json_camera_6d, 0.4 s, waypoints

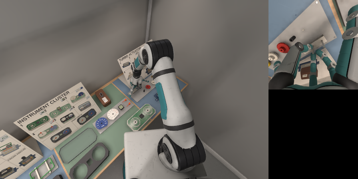R 19 -23 1054, 0 56 83, -69 -60 41, 16, tips 0 -16 147, 112 -37 129, 9 13 147, -9 13 147, -113 -36 129. Camera 1763, 0 -56 -83
{"arm": {"position": [0.019, -0.023, 1.054], "rotation": [-0.723, 0.571, -0.390, -0.691, -0.599, 0.405], "gripper": 0.016, "thumb": [0.000, -0.016, 0.147], "index": [0.112, -0.037, 0.129], "middle": [0.009, 0.013, 0.147], "ring": [-0.009, 0.013, 0.147], "little": [-0.113, -0.036, 0.129]}}

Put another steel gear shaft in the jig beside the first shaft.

{"arm": {"position": [0.019, -0.023, 1.054], "rotation": [-0.723, 0.571, -0.390, -0.691, -0.598, 0.405], "gripper": 0.000, "thumb": [0.000, 0.001, 0.140], "index": [0.108, -0.036, 0.132], "middle": [-0.001, -0.001, 0.140], "ring": [0.000, 0.000, 0.140], "little": [-0.111, -0.036, 0.131]}}
